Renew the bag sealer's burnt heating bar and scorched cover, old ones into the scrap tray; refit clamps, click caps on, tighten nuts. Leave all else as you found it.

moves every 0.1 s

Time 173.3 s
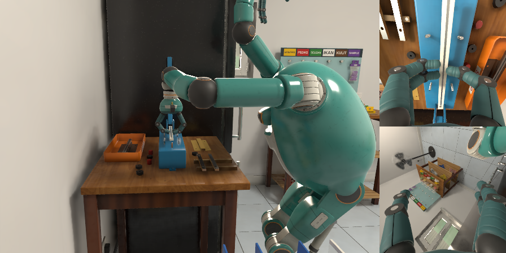C512 R596441604555571543427566483126t500425646i512574647m488574647e554471561 L481572536500600500400500490009t500514629i512489630m488488630e510524467

L501508499501499501500
L501509499
L500507499
L500504500
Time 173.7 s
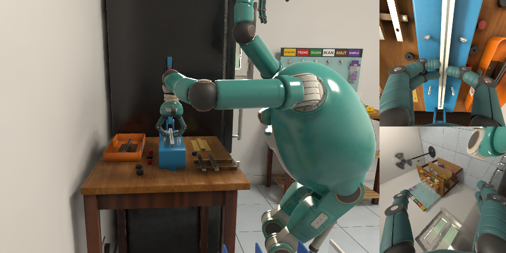C512 R596441604555571543427566483126t500425646i512574647m488574647e554471561 L481575535499600501401499489009t500514629i512489630m488488630e511525466

hold
L500500501
hold
hold
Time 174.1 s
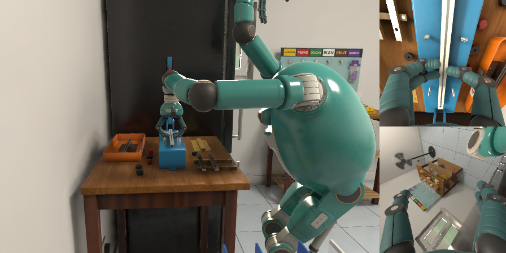C512 R596441604555571543427566483126t500425646i512574647m488574647e554471561 L481575536499600501401499489009t500514629i512489630m488488630e511526466

hold
L500503500
L500506500
L500508500
L500507500t500494497i500506496m500505497
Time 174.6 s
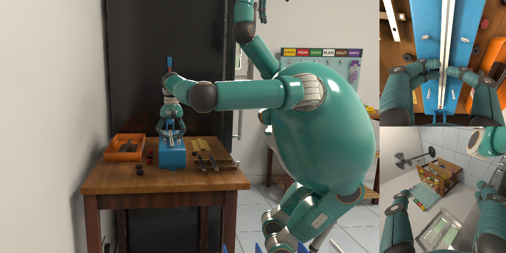C512 R596441604555571543427566483126t500425646i512574647m488574647e554471561 L481577536499600501401499489009t500514629i512489630m488488630e511527466

Lt500498499i500502499m500502499
L500502500t500501500i500499500m500499500
Lt500502500i500498500m500498500
Lt500503500i500497500m500497500
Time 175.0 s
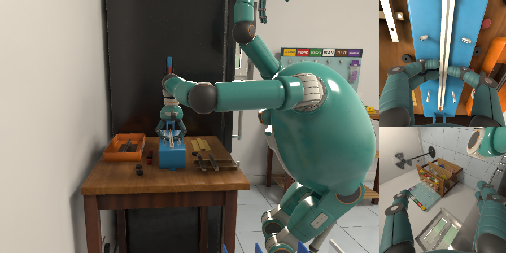C512 R596441604555572543427566483126t500425646i512574647m488574647e554471561 L481579536499600501401499489012t500516629i512487630m488487630e511527466

Lt500504500i500496500m500496500
Lt500505500i500495500m500494500
Lt500503500m500494500
Lt500501500m500494500
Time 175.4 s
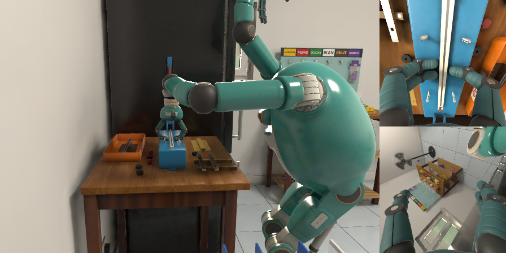C512 R596441604555571543427566483126t500425646i512574647m488574647e554471561 L481579536499600501401499489021t500520629i512483630m488482630e511527466

Li500498501
Lm500499501
Lm500501501
hold
Lm500502500
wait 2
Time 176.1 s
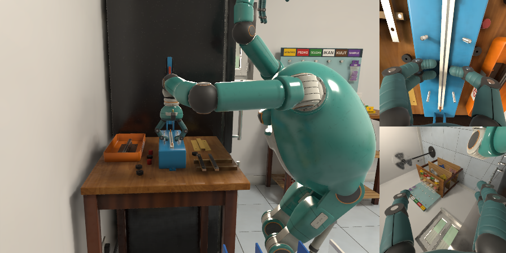C512 R596441604555571543427566483126t500425646i512574647m488574647e554471561 L481579536499600501401499489022t500520629i512481630m488481630e511527466

Lm500501500
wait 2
L502483501
L505467506t500504500i500495500m500496500
L516469523
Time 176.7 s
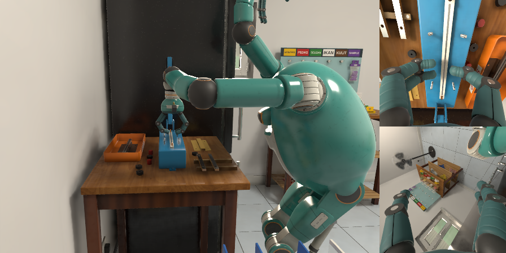C512 R596441604555571543427566483126t500425646i512574647m488574647e554471561 L483570538499600501401499489025t500522629i512479631m488480630e510524467

L529482541i500497500m500496500
L535492551i500499500
L537497552499501499500
L537500552
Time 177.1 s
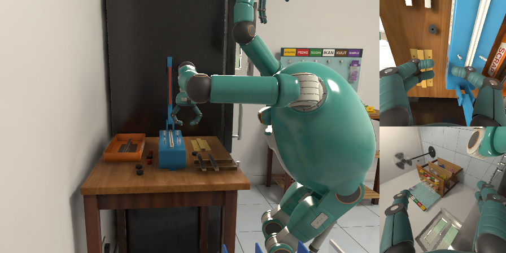C512 R596441604555571543427566483126t500425646i512574647m488574647e554471561 L498567559499600500400499490030t500524629i512477631m488477631e508522483

L536501552
L535508550
L531519543
L519535526
